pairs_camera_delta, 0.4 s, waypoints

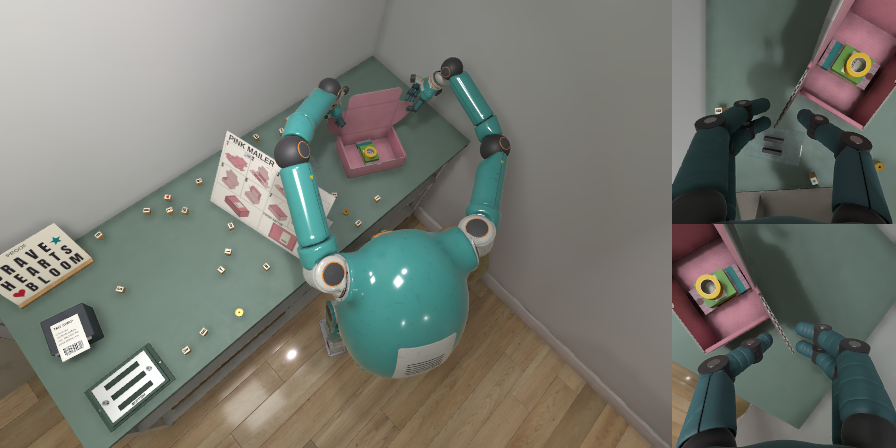R 282 -462 1490, -43 21 88, 17 -94 31, 25, tips 0 -21 145, 12 21 146, -12 21 146. L -12 -385 1417, 3 9 100, 70 71 -9, 29, tips 0 24 145, 12 -23 146, -12 -22 146. Base. Camera 2133, 12 -40 -91

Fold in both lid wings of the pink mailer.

R: position x=-4 y=+3 z=+5 rotation rx=-0.2 ry=-0.1 rz=+0.1 grip=-8 thumb thumb_x=+0 thumb_y=+5 thumb_z=-1 index index_x=+0 index_y=-5 index_z=-1 middle middle_x=+0 middle_y=-4 middle_z=-1 | L: position x=+1 y=+3 z=+7 rotation rx=+0.0 ry=+0.0 rz=+0.0 grip=-8 thumb thumb_x=+0 thumb_y=-4 thumb_z=+0 index index_x=+0 index_y=+4 index_z=+0 middle middle_x=+0 middle_y=+5 middle_z=+0 | base forward=+0 left=+0 turn_left=+0.0
